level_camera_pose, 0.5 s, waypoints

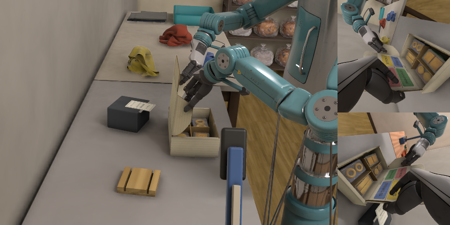R 68 470 1316, -53 85 -1, -3 -3 -100, 15, tips 15 21 125, 16 60 126, 6 43 74. L 74 470 1119, -53 85 -2, 10 4 -99, 17, tips 14 -18 125, 16 -57 126, 6 -43 74. Base. Camera 641, 2 41 91, 100 -5 0
R517618579447585499497497400015t500500500i500500500m500500500 L518618530447585498510504401017t500500500i500500500m500500500 B500500500

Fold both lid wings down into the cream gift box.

R517618579447585499497497400007t501505499i501490499m500500501 L519618530447585499509504401000t504463489i507533482m500500497
